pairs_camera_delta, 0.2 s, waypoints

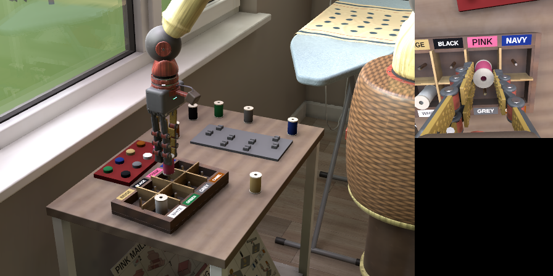R -96 36 1502, 1 90 45, 52 -39 76, 27. Camera 1541, -1 -90 -44

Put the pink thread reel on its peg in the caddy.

position x=-1 y=+4 z=+3 grip=-8
